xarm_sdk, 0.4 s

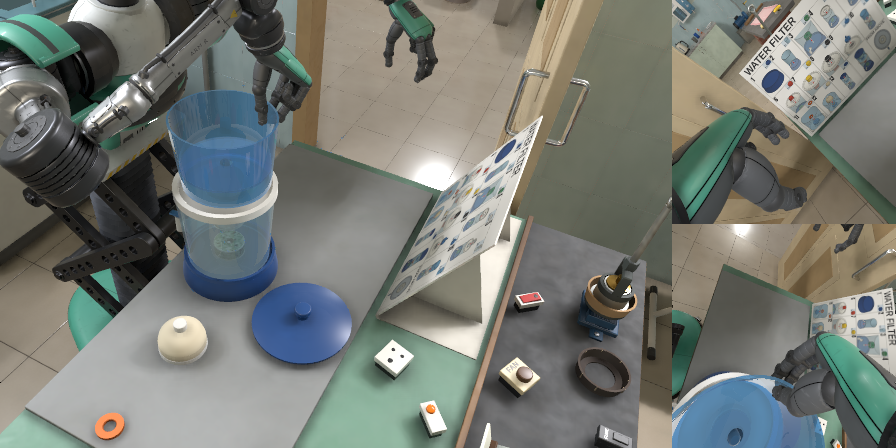R 416 -76 314, -10 -27 -96, 36 89 -29, 0, tips 15 39 124, 24 51 125, 6 50 125, -10 43 56, -22 42 51. L 526 318 268, 0 0 -100, -96 27 0, 66, tips 15 -6 124, 24 -87 125, 6 -87 125, -10 -40 66, -21 -39 60. Base. Camera 812 -761 800, -26 70 -67, 90 42 9
right.set_servo_cartesian([416.0, -76.5, 314.2, -163.0, 0.4, 158.2])
right.set_gripper_position(0)
right.move_thumb(14.7, 39.0, 123.7)
right.move_index(24.2, 51.4, 124.7)
right.move_middle(5.7, 50.2, 124.9)
right.move_ring(-10.0, 43.2, 55.5)
right.move_little(-21.8, 41.8, 51.1)
left.set_servo_cartesian([526.0, 318.4, 268.1, 179.8, 0.1, -105.6])
left.set_gripper_position(582)
left.move_thumb(15.4, -6.4, 124.3)
left.move_index(23.9, -87.2, 125.4)
left.move_middle(5.8, -87.1, 125.2)
left.move_ring(-9.5, -40.3, 66.1)
left.move_little(-20.9, -39.1, 59.7)
base.move(0.0, 0.0, 0.0)

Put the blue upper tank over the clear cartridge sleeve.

right.set_servo_cartesian([415.5, -76.5, 304.0, -162.8, 0.4, 158.2])
right.move_thumb(17.0, 75.1, 103.7)
right.move_index(20.3, 38.5, 118.7)
right.move_middle(3.7, 30.2, 110.9)
right.move_ring(-10.2, 43.6, 55.3)
right.move_little(-21.4, 41.7, 51.2)
left.set_servo_cartesian([525.9, 318.4, 268.1, 179.8, 0.1, -105.6])
left.set_gripper_position(586)
left.move_thumb(15.3, -6.5, 124.3)
left.move_index(23.9, -87.6, 125.4)
left.move_middle(5.8, -87.2, 125.1)
left.move_little(-20.7, -39.1, 59.9)
base.move(0.0, 0.1, 0.0)
